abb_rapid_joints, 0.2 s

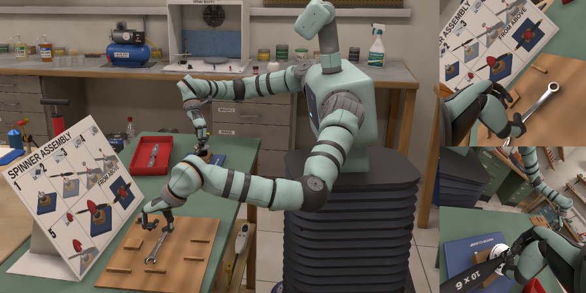R joints 72 42 -46 90 131 -99 -20, 497 -64 87, 0 -1 -100, -30 95 -1, 3, tips 14 27 89, 16 48 91, 5 37 59. L joints 35 62 -3 79 90 -81 14, 587 464 46, 1 0 -100, -98 20 -1, 14, tips 14 -21 90, 14 -58 92, 5 -37 62. Torso joints 200. Base. Camera 416 1499 683, 1 -93 -36, -100 0 -1
T_ROB_R: MoveAbsJ [72.4,41.9,-45.7,90.4,130.6,-98.7,-19.9], vmax, fine, tool0;
T_ROB_R: g_MoveTo 2.7;
T_ROB_R: Set_thumb [14.5,27.1,89.5];
T_ROB_R: Set_index [15.9,48.3,91.3];
T_ROB_R: Set_middle [5.4,36.5,59.2];
T_ROB_L: MoveAbsJ [35.4,62.0,-3.4,79.3,89.9,-80.5,13.8], vmax, fine, tool0;
T_ROB_L: g_MoveTo 14.2;
T_ROB_L: Set_thumb [13.9,-20.7,90.2];
T_ROB_L: Set_index [14.3,-58.5,91.6];
T_ROB_L: Set_middle [4.8,-36.6,62.5];
Set_torso [199.8];
Set_base [0.0,0.0,0.0];

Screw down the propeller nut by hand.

T_ROB_R: MoveAbsJ [69.0,47.9,-46.0,103.0,111.4,-83.1,4.0], vmax, fine, tool0;
T_ROB_R: g_MoveTo 0.0;
T_ROB_R: Set_thumb [15.4,34.0,86.9];
T_ROB_R: Set_index [16.5,39.6,87.3];
T_ROB_R: Set_middle [5.4,36.5,57.7];
T_ROB_L: MoveAbsJ [35.4,61.9,-3.4,79.3,89.8,-80.5,13.8], vmax, fine, tool0;
T_ROB_L: g_MoveTo 14.4;
T_ROB_L: Set_thumb [14.1,-20.1,90.3];
T_ROB_L: Set_index [13.8,-58.4,91.6];
